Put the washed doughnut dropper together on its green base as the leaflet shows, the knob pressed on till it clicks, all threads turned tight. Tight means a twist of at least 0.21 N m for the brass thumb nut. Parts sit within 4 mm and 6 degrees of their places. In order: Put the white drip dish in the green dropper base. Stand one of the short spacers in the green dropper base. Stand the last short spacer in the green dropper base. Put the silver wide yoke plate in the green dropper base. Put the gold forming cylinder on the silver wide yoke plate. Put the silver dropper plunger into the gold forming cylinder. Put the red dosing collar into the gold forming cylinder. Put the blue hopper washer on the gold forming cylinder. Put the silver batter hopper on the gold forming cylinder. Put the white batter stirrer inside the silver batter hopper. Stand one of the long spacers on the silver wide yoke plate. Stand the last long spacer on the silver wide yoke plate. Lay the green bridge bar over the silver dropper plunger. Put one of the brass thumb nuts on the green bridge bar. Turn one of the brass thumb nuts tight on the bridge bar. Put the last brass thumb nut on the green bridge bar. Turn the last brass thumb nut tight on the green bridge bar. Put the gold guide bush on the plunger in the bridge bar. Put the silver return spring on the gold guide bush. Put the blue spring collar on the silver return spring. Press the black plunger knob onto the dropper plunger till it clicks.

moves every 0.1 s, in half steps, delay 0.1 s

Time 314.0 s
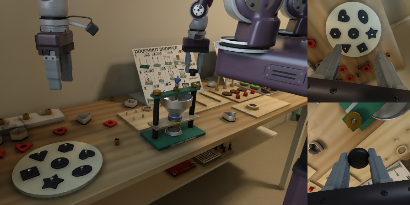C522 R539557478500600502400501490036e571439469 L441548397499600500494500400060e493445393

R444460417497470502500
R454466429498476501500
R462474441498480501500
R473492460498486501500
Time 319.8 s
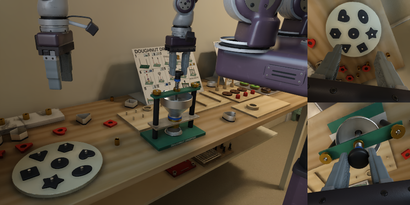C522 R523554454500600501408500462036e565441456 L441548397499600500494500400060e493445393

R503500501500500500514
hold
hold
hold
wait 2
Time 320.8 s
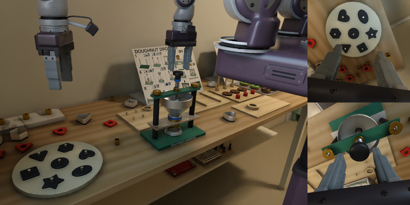C522 R524549456500600501407500462050e567439456 L441548397499600500494500400060e493445393

R521484576500506500500
R527486594502508499500
R528484603502508499500
R530484603502508499504
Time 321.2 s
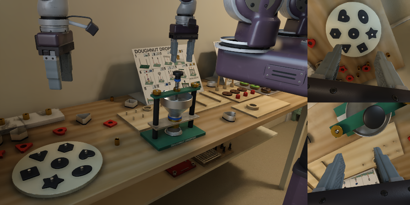C522 R528545474500600500406500467054e571435465 L441548397499600500494500400060e493445393

R530486599502508499500
R527488594502508499500
R523488580502506499500
R519490566502504499500
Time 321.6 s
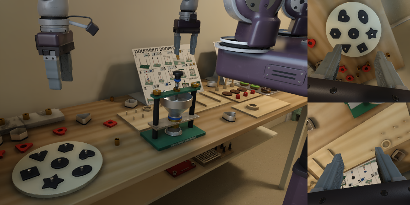C522 R533543495500600500404500472058e575434475 L441548397499600500494500400060e493445393

R516494549502504499500
R512498535502502499503
R507500519
hold
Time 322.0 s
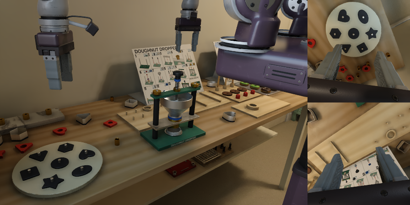C522 R536542504501600500403501474061e577435481 L441548397499600500494500400060e493445393

hold
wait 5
R504498500
hold
R504500500
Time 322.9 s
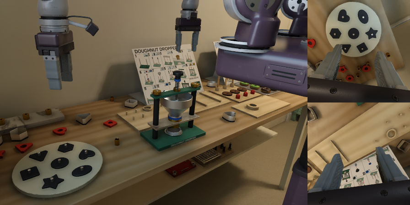C522 R536542505501600500403501474061e577435481 L441548397499600500494500400060e493445393

hold
hold
hold
hold
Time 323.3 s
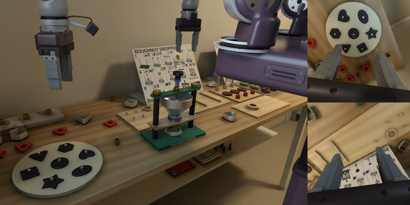C522 R536542505501600500403501474061e577435481 L441548397499600500494500400060e493445393

hold
hold
hold
hold
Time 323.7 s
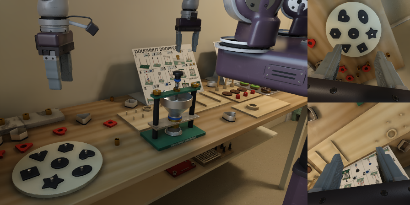C522 R536542504501600500403501474061e577435481 L441548397499600500494500400060e493445393

hold
hold
hold
hold
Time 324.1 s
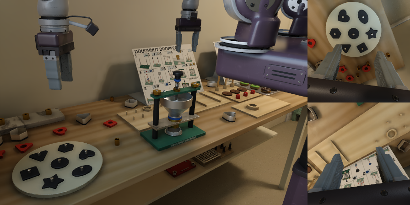C522 R536542504501600500403501474061e577435481 L441548397499600500494500400060e493445393

done
